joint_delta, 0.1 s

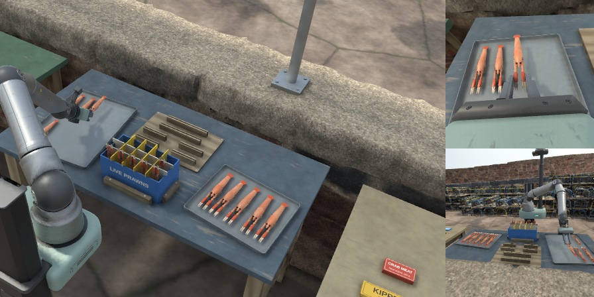R joints -63 63 -32 96 35 -13 13, 621 370 60, 76 10 -64, 13 -99 0, 25. Torso joints 582. Base. Camera -639 -761 1401, 69 27 -67, 45 -88 11

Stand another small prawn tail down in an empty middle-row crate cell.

R530411517556452537482495 B500500500
